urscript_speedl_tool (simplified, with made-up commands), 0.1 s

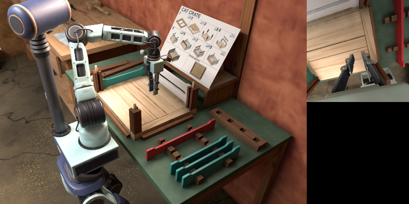R 2 801 1229, -1 100 0, 55 0 -84, 29. Base. Camera 1001, 0 58 81, 100 0 0

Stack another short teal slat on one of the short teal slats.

speedl(in_tool([0.009, 0.268, 0.008, 0.00, 0.00, 0.00]), a=5)
rq_move(201)
set_base([0.000, 0.000, 0.00])
